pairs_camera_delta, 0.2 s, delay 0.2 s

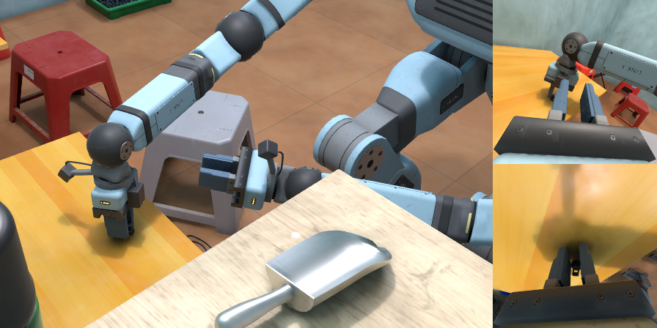R -231 114 1199, 0 85 53, 20 -52 83, 17. L -66 11 1123, -98 -18 1, 14 -73 67, 22. Camera 861, 6 -79 -62

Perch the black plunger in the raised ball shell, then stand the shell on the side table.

R: position x=+1 y=+4 z=+3 grip=-5 | L: position x=+0 y=+0 z=+0 rotation rx=+0.0 ry=+0.1 rz=-0.1
